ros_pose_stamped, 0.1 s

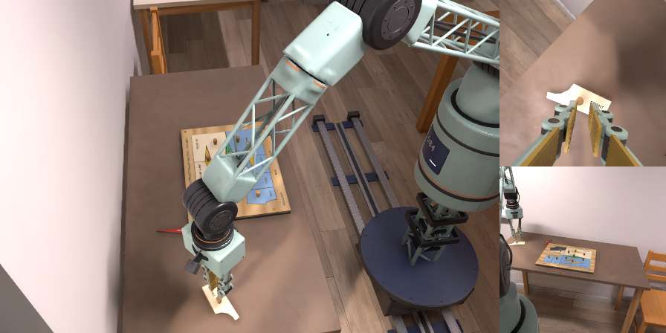R 871 368 76, -1 -2 -100, 61 -79 1, 21. Camera 879 925 1123, -10 -67 -74, -99 15 0
pose: {position: {x: 0.8712, y: 0.3684, z: 0.0760}, orientation: {x: 0.946, y: 0.323, z: -0.005, w: 0.006}}
gripper: {position: 0.0207}

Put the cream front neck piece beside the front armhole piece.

pose: {position: {x: 0.8730, y: 0.3783, z: 0.0653}, orientation: {x: 0.941, y: 0.338, z: -0.001, w: -0.001}}
